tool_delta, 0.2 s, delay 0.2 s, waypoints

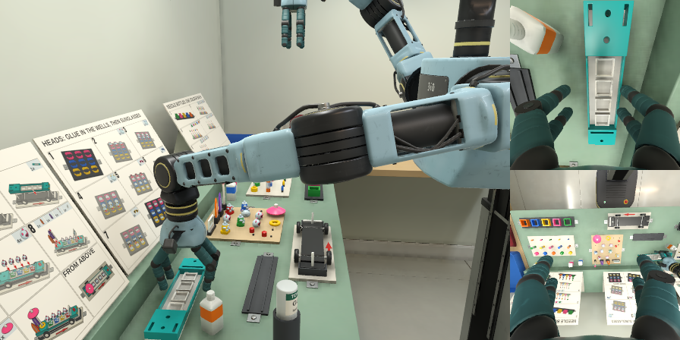R 104 -48 1047, 0 100 0, -16 0 -99, 112, tips 19 -66 131, 19 66 131, -19 66 131, -19 -66 131. L -138 407 639, 1 100 0, -99 1 10, 68, tips 19 42 131, 19 -41 131, -19 -42 131, -19 42 131. Base. Camera 450, 0 28 96, 100 1 0

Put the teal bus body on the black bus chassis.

R500500500 L500514499499500500499t500500500i500500500m500500500r500500500 B500500500
